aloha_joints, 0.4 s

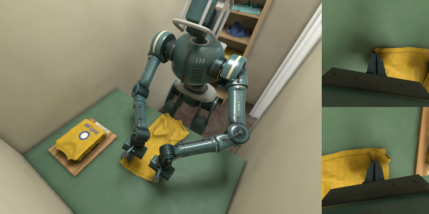R joints 55 -6 -52 54 17 -94 29, 586 -24 809, 27 -22 -94, 21 -94 28, 3. L joints 68 29 -82 74 66 -71 47, 577 152 798, 21 -6 -98, -1 -100 6, 2. Torso joints 376. Base. Camera 824 320 1633, -56 -38 -73, -59 81 3
[1.186, 0.504, -1.431, 1.295, 1.150, -1.242, 0.812, 0.02, 0.959, -0.108, -0.909, 0.945, 0.300, -1.639, 0.499, 0.03, 0.376, 0.000, 0.000, 0.000]

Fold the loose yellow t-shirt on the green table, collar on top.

[1.186, 0.503, -1.431, 1.294, 1.150, -1.242, 0.811, 0.00, 0.960, -0.107, -0.911, 0.944, 0.304, -1.629, 0.477, 0.01, 0.376, 0.000, 0.000, 0.000]
